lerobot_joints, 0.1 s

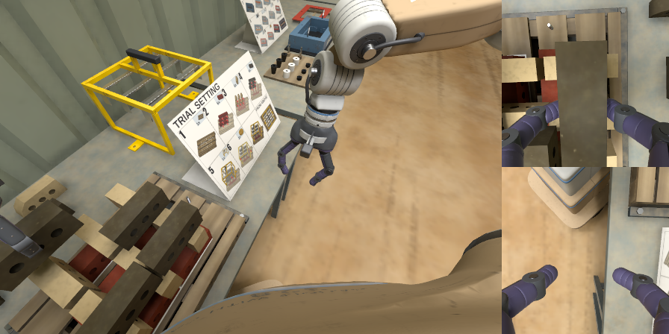R joints 110 38 -112 114 -69 20 121, 329 -225 191, -14 15 -98, 71 70 0, 53, tips 0 -35 146, 0 34 146. L joints 136 31 -124 123 -73 34 36, 300 283 278, -12 14 -98, 72 70 1, 33, tips 0 23 145, 0 -26 146. Torso joints 601. Base. Camera 88 -24 612, 57 -19 -80, -31 -95 0
{"right_j1.pos": 110.0, "right_j2.pos": 37.8, "right_j3.pos": -111.9, "right_j4.pos": 113.7, "right_j5.pos": -68.7, "right_j6.pos": 20.4, "right_j7.pos": 121.4, "right_grip.pos": 42, "right_thumb_x.pos": 0.0, "right_thumb_y.pos": -35.0, "right_thumb_z.pos": 145.5, "right_index_x.pos": 0.0, "right_index_y.pos": 34.5, "right_index_z.pos": 146.5, "left_j1.pos": 135.6, "left_j2.pos": 30.8, "left_j3.pos": -123.8, "left_j4.pos": 123.0, "left_j5.pos": -72.8, "left_j6.pos": 33.6, "left_j7.pos": 36.4, "left_grip.pos": 26, "left_thumb_x.pos": 0.0, "left_thumb_y.pos": 23.4, "left_thumb_z.pos": 145.2, "left_index_x.pos": 0.0, "left_index_y.pos": -26.2, "left_index_z.pos": 146.2, "t1.pos": 600.8, "forward.pos": 0.0, "left.pos": 0.0, "turn_left.pos": 0.0}

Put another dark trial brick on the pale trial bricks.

{"right_j1.pos": 110.2, "right_j2.pos": 37.9, "right_j3.pos": -112.4, "right_j4.pos": 113.5, "right_j5.pos": -68.9, "right_j6.pos": 20.2, "right_j7.pos": 120.9, "right_grip.pos": 42, "right_thumb_x.pos": 0.0, "right_thumb_y.pos": -35.1, "right_thumb_z.pos": 145.5, "right_index_x.pos": 0.0, "right_index_y.pos": 35.4, "right_index_z.pos": 146.5, "left_j1.pos": 137.5, "left_j2.pos": 29.0, "left_j3.pos": -116.1, "left_j4.pos": 131.4, "left_j5.pos": -70.0, "left_j6.pos": 38.1, "left_j7.pos": 50.3, "left_grip.pos": 14, "left_thumb_x.pos": 0.0, "left_thumb_y.pos": -6.8, "left_thumb_z.pos": 131.3, "left_index_x.pos": 0.0, "left_index_y.pos": 18.0, "left_index_z.pos": 123.0, "t1.pos": 600.6, "forward.pos": 0.1, "left.pos": -0.1, "turn_left.pos": 0.0}
